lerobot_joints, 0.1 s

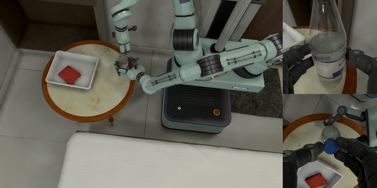R joints 9 -36 -60 138 -67 62 -82, 48 -550 740, 0 0 -100, 89 45 0, 20, tips 0 -22 176, 15 20 177, -15 20 178. L joints -60 93 13 74 -84 -52 138, 52 -545 609, -69 -64 -35, -68 73 0, 55, tips 0 37 176, 15 -40 178, -15 -41 178. Torso joints 291. Camera 865 -406 1892, -43 -1 -90, -10 99 4
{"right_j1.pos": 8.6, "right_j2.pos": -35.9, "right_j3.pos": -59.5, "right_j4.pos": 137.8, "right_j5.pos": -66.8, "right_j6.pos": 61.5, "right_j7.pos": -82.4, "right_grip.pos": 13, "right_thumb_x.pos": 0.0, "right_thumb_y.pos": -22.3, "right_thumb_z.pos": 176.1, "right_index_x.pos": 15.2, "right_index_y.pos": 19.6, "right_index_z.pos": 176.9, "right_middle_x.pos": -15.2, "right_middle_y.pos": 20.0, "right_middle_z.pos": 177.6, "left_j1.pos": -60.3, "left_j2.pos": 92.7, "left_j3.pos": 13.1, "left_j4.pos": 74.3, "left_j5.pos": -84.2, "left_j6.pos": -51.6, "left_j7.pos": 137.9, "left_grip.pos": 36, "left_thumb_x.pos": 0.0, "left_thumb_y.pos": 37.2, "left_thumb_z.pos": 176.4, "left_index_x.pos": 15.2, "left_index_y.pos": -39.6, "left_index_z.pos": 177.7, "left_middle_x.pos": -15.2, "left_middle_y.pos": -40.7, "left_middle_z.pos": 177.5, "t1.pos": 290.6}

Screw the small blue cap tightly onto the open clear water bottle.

{"right_j1.pos": 12.1, "right_j2.pos": -33.0, "right_j3.pos": -58.9, "right_j4.pos": 137.9, "right_j5.pos": -62.8, "right_j6.pos": 57.9, "right_j7.pos": -61.0, "right_grip.pos": 3, "right_thumb_x.pos": 0.0, "right_thumb_y.pos": -3.4, "right_thumb_z.pos": 168.4, "right_index_x.pos": 15.2, "right_index_y.pos": 5.4, "right_index_z.pos": 171.5, "right_middle_x.pos": -15.2, "right_middle_y.pos": 5.6, "right_middle_z.pos": 172.5, "left_j1.pos": -60.3, "left_j2.pos": 92.6, "left_j3.pos": 13.2, "left_j4.pos": 74.3, "left_j5.pos": -84.2, "left_j6.pos": -51.6, "left_j7.pos": 138.1, "left_grip.pos": 27, "left_thumb_x.pos": 0.0, "left_thumb_y.pos": 23.2, "left_thumb_z.pos": 173.4, "left_index_x.pos": 15.2, "left_index_y.pos": -29.2, "left_index_z.pos": 175.9, "left_middle_x.pos": -15.2, "left_middle_y.pos": -30.0, "left_middle_z.pos": 175.8, "t1.pos": 290.0}
